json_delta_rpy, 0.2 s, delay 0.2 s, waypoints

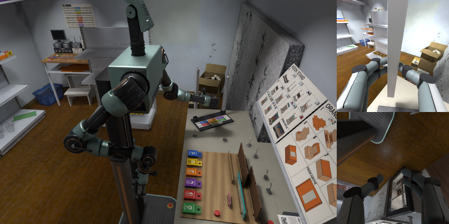R 53 -288 963, -33 -15 -93, 56 -82 -7, 40, tips 0 -29 145, 12 28 147, -12 28 147. L 307 606 1036, -54 81 -22, 83 56 0, 15, tips 0 16 144, 12 -15 146, -12 -16 146. Base. Camera 351 -936 1878, -15 82 -55, 99 16 -3

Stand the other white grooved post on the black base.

{"right": {"position": {"x": -0.1, "y": -4.1, "z": -1.3}, "rotation": {"roll": 0.3, "pitch": -0.1, "yaw": 0.0}, "thumb": {"thumb_x": 0.0, "thumb_y": 0.7, "thumb_z": 0.3}, "index": {"index_x": 0.0, "index_y": 0.0, "index_z": 0.1}, "middle": {"middle_x": 0.0, "middle_y": 0.4, "middle_z": 0.5}}, "left": {"position": {"x": -0.1, "y": -12.5, "z": -4.6}, "rotation": {"roll": 0.2, "pitch": 0.0, "yaw": 0.0}, "grip": 0.00, "thumb": {"thumb_x": 0.0, "thumb_y": -24.1, "thumb_z": -12.0}, "index": {"index_x": 0.0, "index_y": 21.8, "index_z": -10.7}, "middle": {"middle_x": 0.0, "middle_y": 20.5, "middle_z": -9.1}}}
